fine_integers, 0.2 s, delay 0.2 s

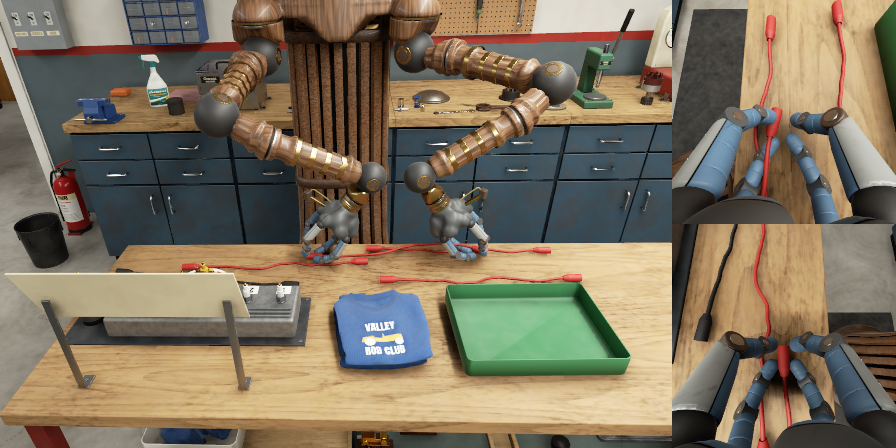R 527 -73 27, -1 -59 -81, -70 58 -42, 32, tips 0 -26 179, 25 0 179, 0 26 179, -26 0 179. L 533 385 27, 0 59 -81, 72 56 41, 32, tips 0 26 179, 30 2 181, -2 -25 177, -17 0 176. Base. Camera 1666 50 787, -86 -4 -51, -3 100 -3
52653,-7291,2694,10455,-25764,8315,3196,0,-2561,17876,2510,-7,17878,30,2595,17871,-2558,-22,17883,53346,38454,2714,-10824,-25602,-8391,3177,0,2605,17917,3003,163,18079,-175,-2532,17677,-1656,-31,17617,0,0,0

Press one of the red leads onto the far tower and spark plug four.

52666,-7306,2619,10464,-25721,8316,3198,0,-2609,17925,2547,3,17894,-3,2536,17891,-2838,256,17999,53367,38458,2666,-10820,-25607,-8411,3226,0,2589,17831,2922,160,18060,-271,-2542,17715,-2449,43,17897,-3,17,2
